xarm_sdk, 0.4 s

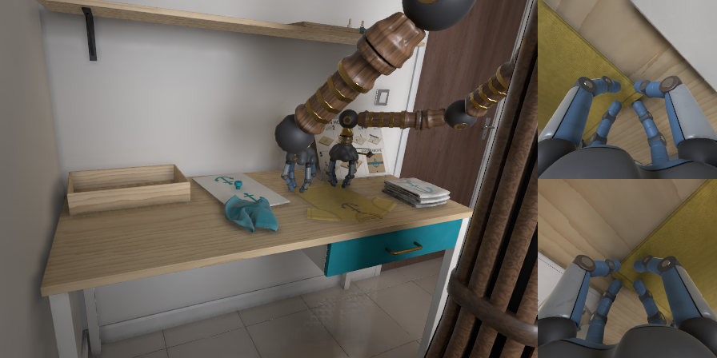R 728 -110 23, 0 0 -100, -3 100 0, 39, tips 0 -30 179, 29 0 179, 0 29 179, -29 0 179. L 721 110 25, 0 0 -100, -2 100 0, 40, tips 0 30 179, 30 0 179, 0 -30 179, -30 0 179. Base. Camera -416 814 498, 85 -42 -32, -42 -90 7
right.set_servo_cartesian([727.7, -110.2, 22.9, -179.9, -0.1, -178.5])
right.set_gripper_position(172)
right.move_thumb(0.0, -29.8, 178.9)
right.move_index(29.3, 0.0, 179.0)
right.move_middle(0.0, 29.3, 179.0)
right.move_ring(-29.3, 0.0, 179.0)
left.set_servo_cartesian([721.5, 110.2, 25.3, 179.9, 0.2, -179.0])
left.set_gripper_position(173)
left.move_thumb(0.0, 30.0, 178.9)
left.move_index(29.5, 0.0, 178.7)
left.move_middle(0.0, -29.5, 178.7)
left.move_ring(-29.5, 0.0, 178.7)
base.move(0.0, 0.0, 0.0)

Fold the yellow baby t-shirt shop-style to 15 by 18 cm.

right.set_servo_cartesian([727.2, -109.9, 18.2, -179.9, -0.1, -178.5])
right.set_gripper_position(174)
right.move_index(29.6, 0.0, 179.4)
right.move_middle(0.0, 29.7, 179.4)
right.move_ring(-29.6, 0.0, 179.4)
left.set_servo_cartesian([721.6, 110.0, 21.8, 179.9, 0.2, -179.0])
left.move_thumb(0.0, 29.2, 178.0)
left.move_index(30.0, 0.0, 178.5)
left.move_middle(0.0, -30.0, 178.5)
left.move_ring(-30.0, 0.0, 178.5)
